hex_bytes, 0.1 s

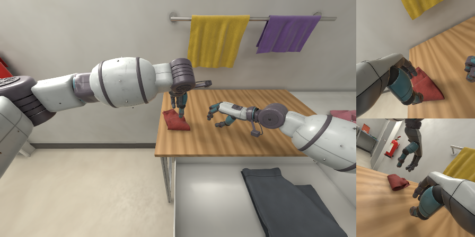R 188 453 485, -35 88 32, -66 -47 59, 30, tips 21 33 153, 30 83 155, 6 84 154. L 3 395 506, 0 100 -1, 25 -1 -97, 60, tips 21 -18 153, 30 -98 155, 6 -98 154. Base. Head 0 42. Camera 673, 0 67 74, 100 0 0

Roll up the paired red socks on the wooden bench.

800800800800800800BE08008008008008008008008008007FE81A82884B80481D7F47FF7EB80080080C801800800800800800800800800
